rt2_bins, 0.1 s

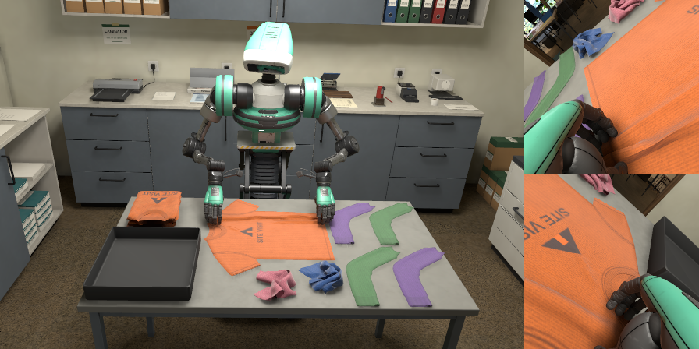R 457 -212 15, 0 0 -100, 100 0 0, 48, tips 15 14 124, 21 77 125, 4 78 125, -12 78 122, -28 79 109. L 451 217 16, 1 -1 -100, -100 0 -1, 35, tips 16 -25 123, 21 -74 125, 4 -75 125, -12 -71 122, -28 -73 109. Base. Camera 2074 -109 1012, -90 4 -44, 3 100 3

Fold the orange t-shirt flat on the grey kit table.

0 128 128 128 128 128 128 155 129 135 127 128 124 127 128 126 128 128 126 128 128 126 128 128 128 128 128 128 128 151 128 130 128 128 127 129 128 127 128 128 126 128 128 126 128 128 128 128
